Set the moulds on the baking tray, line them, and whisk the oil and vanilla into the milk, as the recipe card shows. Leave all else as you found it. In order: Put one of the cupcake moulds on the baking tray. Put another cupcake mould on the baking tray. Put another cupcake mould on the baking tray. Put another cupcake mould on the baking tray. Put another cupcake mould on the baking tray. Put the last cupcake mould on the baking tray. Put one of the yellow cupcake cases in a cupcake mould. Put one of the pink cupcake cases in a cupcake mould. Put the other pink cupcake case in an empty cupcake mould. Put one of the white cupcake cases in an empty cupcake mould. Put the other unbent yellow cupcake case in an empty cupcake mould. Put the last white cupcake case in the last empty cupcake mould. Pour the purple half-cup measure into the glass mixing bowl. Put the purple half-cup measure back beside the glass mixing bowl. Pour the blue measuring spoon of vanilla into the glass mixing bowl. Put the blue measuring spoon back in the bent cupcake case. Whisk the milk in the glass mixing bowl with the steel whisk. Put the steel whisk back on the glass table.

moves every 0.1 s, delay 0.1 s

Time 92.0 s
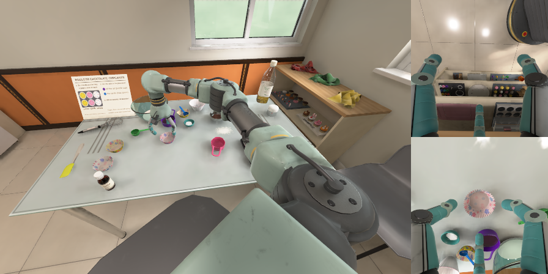C545 R451617380500600500415500553091t500446646i546527646m453527647e517556355 L376600136500600500577500564142t500582647i571459647m429459647e438554107 E460545

R501529499
R501522499
R501514499
R501506500
hold
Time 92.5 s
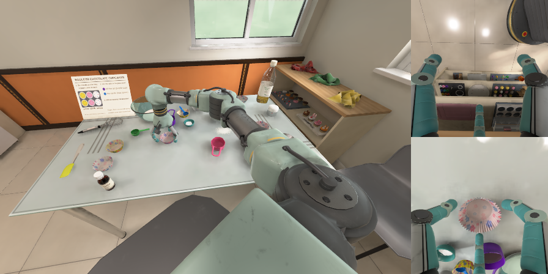C545 R451628379500600500415500553091t500446646i546527646m453527647e517564354 L376600136500600500577500564142t500582647i571459647m429459647e438554107 E460545

hold
Rt500505500i496497500m507496500
Rm509495500
Rt500505500i496497500m505498500
Rt500505500i495498500m504498500
Rt500505500i495498500
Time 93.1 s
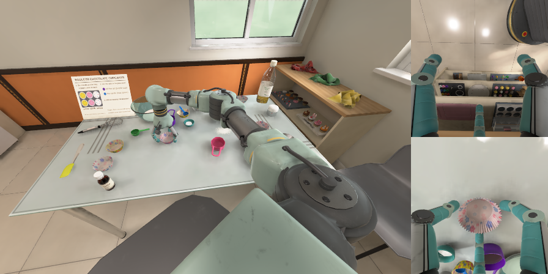C545 R451628380500600500415500553080t500451646i543524646m460523647e516564354 L376600136500600500577500564142t500582647i571459647m429459647e439554107 E460545

Rt500501500i498499500
Rm502499500
hold
hold
Rt500501500m501499500
hold
R502499500
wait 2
R502495500
R502490499
R501482500
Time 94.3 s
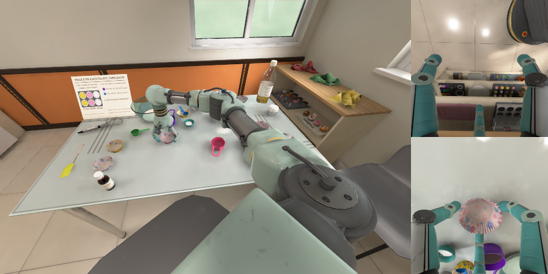C545 R451628380500600500415500553076t500453647i540523647m461522647e517564354 L376600136500600500577500564142t500582647i571459647m429459647e438554107 E460545

R502475499
R507467500
R517464499500499500500
R535472498
R552485498499499500500
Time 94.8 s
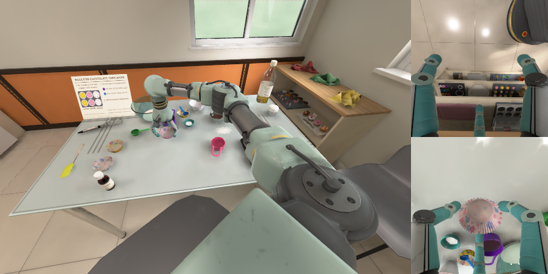C545 R453617379500600501415500552076t500453647i540523647m461522647e520558356 L376600136500600500577500564142t500582647i571459647m429459647e439554107 E460545

R564494498499499500500
R567497497499498500500
R567498496
R567498496499498499500
R567498497
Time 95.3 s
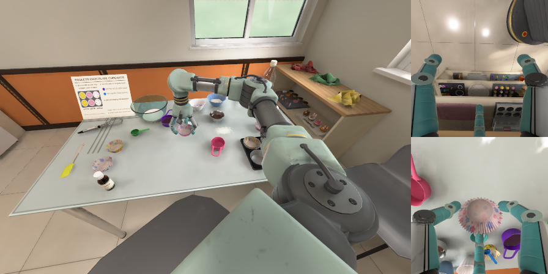C545 R478613378500600501414499550076t500453647i540523647m461522647e546555358 L375600136500600500577500564142t500582647i571459647m429459647e438554107 E460545

R568498497500498499500
R568498497500498500500
R568498497
R567497497499499500500
R567498496499498500500
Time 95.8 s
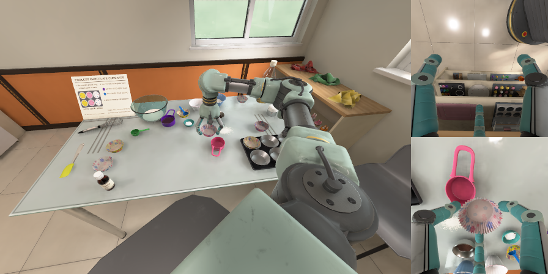C545 R508613377500600501412499548076t500453647i540523647m461522647e574555351 L375600136500600500577500564142t500582647i571459647m429459647e438554107 E460545

R567498496
R567498497
R567497497500499499500
R567497497500498499500
R567498496
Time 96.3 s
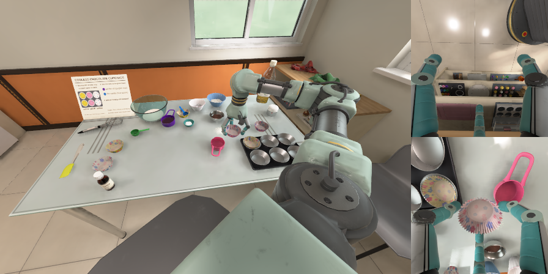C545 R538612376500600500411500546076t500453647i540523647m461522647e597553338 L375600136500600500577500564142t500582647i571459647m429459647e438554107 E460545

R567498496500498500500
R567498496
R567497497500498500500
R567497497
R563498497
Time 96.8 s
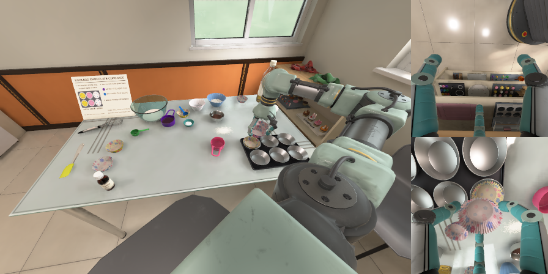C545 R567612375500600500410500544076t500453647i540523647m461522647e613550322 L375600137500600500577500564142t500582647i571459647m429459647e437554107 E460545

R544498497500499499500e514501479
R522499498e506502490
hold
hold
hold
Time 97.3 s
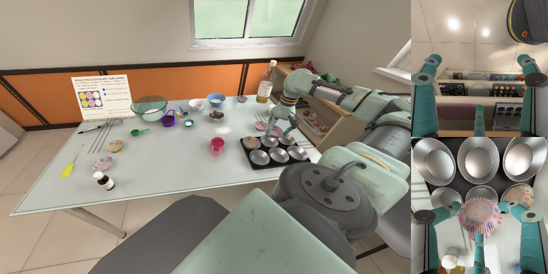C545 R584611374500600500409500542076t500453647i540523647m461522647e618549313 L375600137500600500577500564142t500582647i571459647m429459647e437554107 E460545

hold
hold
R499499500
hold
hold
hold
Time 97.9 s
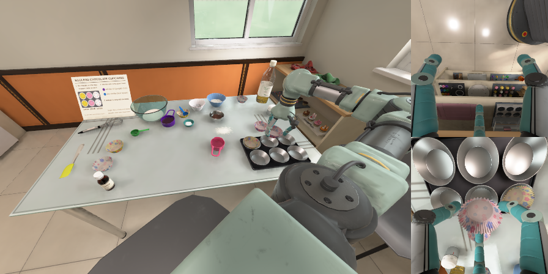C545 R584611374501600500409501542076t500453647i540523647m461522647e618549313 L375600137500600500577500564142t500582647i571459647m429459647e437554107 E460545

R497509496500500501500t500502500i498498500m503498500
R495519494500501501500t500507499i492495499m508495498
R496526494t500512498i486491497m514492497
R498525498t500514498i483490496m517490496
R499521499t500510498i486492497m514492497
R500516500t500506499i492495499m508495499
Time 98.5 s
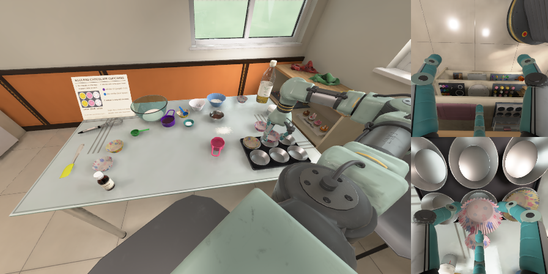C545 R583619373500600500410500543071t500456646i539522646m463521646e618550314 L375600137500600500577500564142t500582647i571459647m429459647e437554107 E460545

R501509499t500502500i497498500m502498500
Rt500499500i501500500m499500500
Rt500498500i502501500m498501500
Rt500497500i503502500m497502500
Rt500496500i503502500m497502500
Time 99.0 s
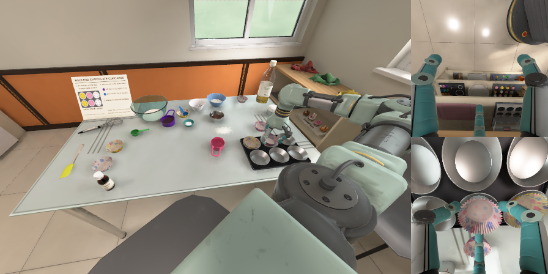C545 R583624373500600500410500543075t500453646i540522646m462522646e618550314 L375600137500600500577500564142t500582647i571459647m429459647e437554107 E460545

Rt500492500i506504500m493504500
Rt500494500
Rm495503500
hold
R500499500
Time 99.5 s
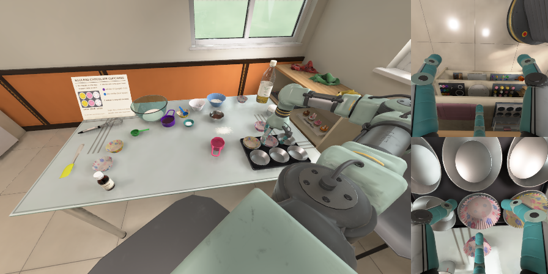C545 R583624373500600500410500543091t500446646i546526646m454526647e618550314 L375600137500600500577500564142t500582647i571459647m429459647e437554107 E460545

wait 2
R500483500
R500469504500501500500
R500466519500506501500
R499476537500512500500
R498488552500517500500
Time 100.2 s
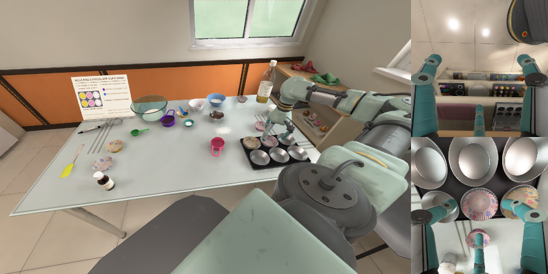C545 R583616375500600500411500545092t500446646i547527646m453527647e617549315 L375600137500600500577500564142t500582647i571459647m429459647e437554107 E460545

R498494559500519500500
R498497561500519500500
R499496558501518500500
R499497539501513499500
R500497519
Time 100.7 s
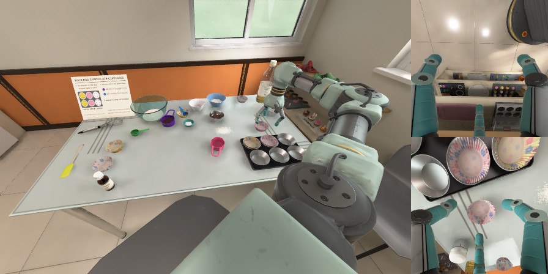C545 R582613400499600499426500567092t500446646i547527646m453527647e602552333 L375600136500600500577500564142t500582647i571459647m429459647e437554107 E460545

hold
hold
hold
R501514499
R502528500
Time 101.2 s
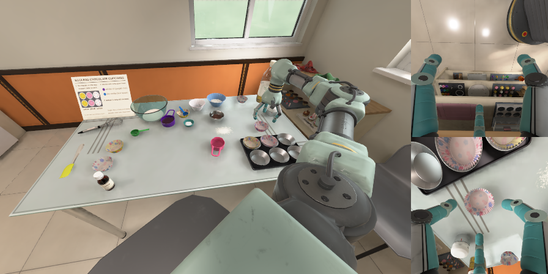C545 R582612405500600500430500571092t500446646i547527646m453527647e598553337 L375600136500600500577500564142t500582647i571459647m429459647e437554107 E460545

R502537500
R501533500
R500525499
R500517499
R501508499
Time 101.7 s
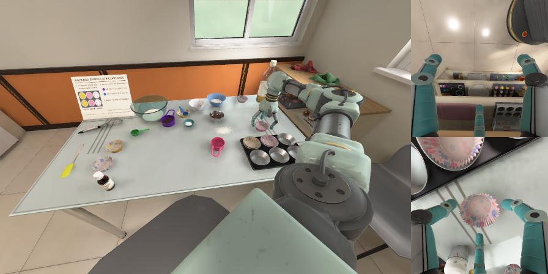C545 R582626405500600500430500571092t500446646i547527646m453527647e597556337 L375600136500600500577500564142t500582647i571459647m429459647e437554107 E460545

hold
hold
Rt500505500i496498500m504498500
Rt500511500i495498500
Rt500505500i495498500m504498500
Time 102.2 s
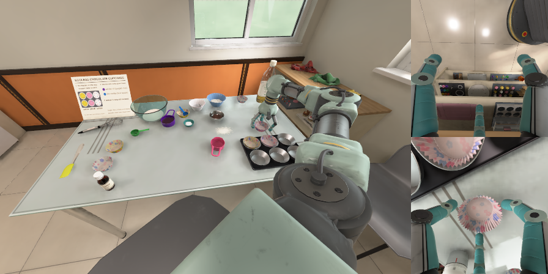C545 R583628405500600500430500571088t500448646i545526646m455526647e597557337 L375600136500600500577500564142t500582647i571459647m429459647e437554107 E460545

Rt500505500i496497500m504498500
R500499499t500503500i496497500m504498500
Ri496498500m504497500
Rt500501500i498499500m502499500
hold
R500498499m501500500
